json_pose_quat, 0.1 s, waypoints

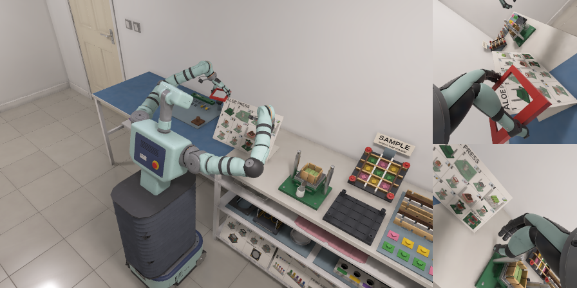R 459 -400 312, -1 0 -100, 100 8 -1, 17, tips 13 24 105, 20 54 105, 5 54 105. L 625 61 312, 16 0 -99, -27 96 -4, 81, tips 13 20 98, 18 -99 98, 4 -98 101. Base. Camera -749 -1005 1240, 62 49 -61, 64 -77 3
{"right": {"position": [0.459, -0.400, 0.312], "rotation": [0.001, -0.679, -0.734, 0.003], "gripper": 0.017, "thumb": [0.013, 0.024, 0.105], "index": [0.020, 0.054, 0.105], "middle": [0.005, 0.054, 0.105]}, "left": {"position": [0.625, 0.061, 0.312], "rotation": [0.079, -0.136, 0.988, -0.011], "gripper": 0.081, "thumb": [0.013, 0.020, 0.098], "index": [0.018, -0.099, 0.098], "middle": [0.004, -0.098, 0.101]}, "base": [0.000, 0.000, 0.000]}

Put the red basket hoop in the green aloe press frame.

{"right": {"position": [0.458, -0.398, 0.313], "rotation": [0.002, -0.679, -0.734, 0.001], "gripper": 0.018}, "left": {"position": [0.624, 0.062, 0.312], "rotation": [0.079, -0.136, 0.987, -0.011], "thumb": [0.011, 0.015, 0.100], "index": [0.018, -0.093, 0.101], "middle": [0.003, -0.092, 0.103]}, "base": [0.001, -0.006, -0.003]}
